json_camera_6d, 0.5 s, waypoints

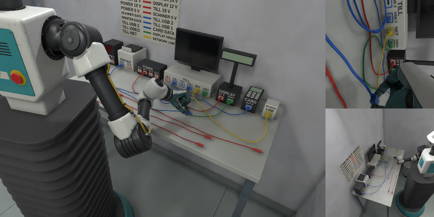R 116 13 1075, 61 76 21, 41 -53 74, 5, tips 13 32 125, 16 58 126, 6 44 63, -10 41 57, -21 41 52. Base. Camera 695, 3 -81 -59
{"arm": {"position": [0.116, 0.013, 1.075], "rotation": [-0.677, 0.360, 0.642, 0.415, -0.534, 0.737], "gripper": 0.005, "thumb": [0.013, 0.032, 0.125], "index": [0.016, 0.058, 0.126], "middle": [0.006, 0.044, 0.063], "ring": [-0.010, 0.041, 0.057], "little": [-0.021, 0.041, 0.052]}, "base": [0.000, 0.000, 0.000]}

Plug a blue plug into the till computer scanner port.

{"arm": {"position": [0.105, -0.034, 1.111], "rotation": [-0.752, 0.505, 0.424, 0.033, -0.614, 0.789], "gripper": 0.000, "thumb": [0.014, 0.049, 0.120], "index": [0.018, 0.041, 0.120], "middle": [0.006, 0.045, 0.063], "ring": [-0.010, 0.043, 0.056], "little": [-0.022, 0.042, 0.052]}, "base": [0.000, 0.000, 0.000]}
